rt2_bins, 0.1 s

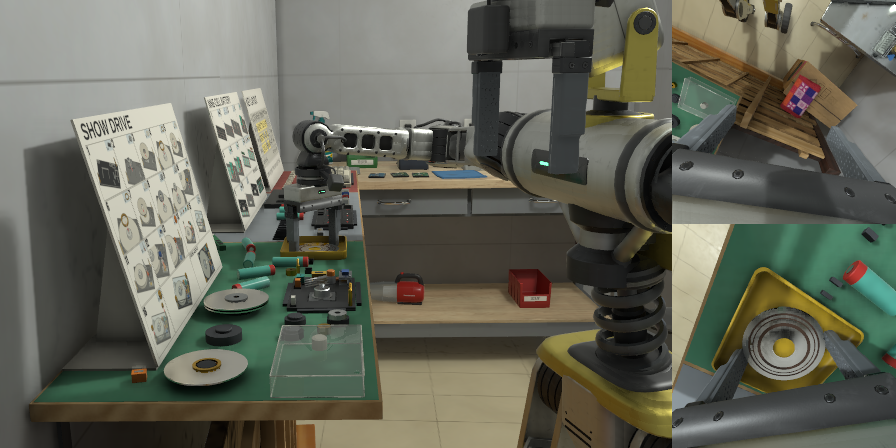R 310 -496 1024, 0 0 -100, 88 48 0, 94. L 310 240 1284, 0 0 -100, 0 100 0, 110. Base. Camera 608 734 1348, -26 -94 -22, -96 27 -2

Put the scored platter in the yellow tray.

0 128 128 128 128 128 128 15 128 128 128 128 128 128 0 128 128 128
